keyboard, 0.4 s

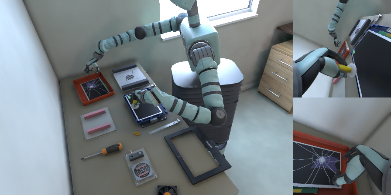R -430 730 1171, 3 94 -34, -100 0 -8, 24, tips 14 14 90, 13 65 91, 5 36 62. L -116 707 820, -40 90 17, 48 37 -80, 11, tips 2 -26 105, 20 -46 102, 9 -54 103. Base. Camera 797, -5 64 77, 100 8 0

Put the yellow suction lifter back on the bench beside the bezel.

L> a57 r1 s60 k5 q13 l6 x11
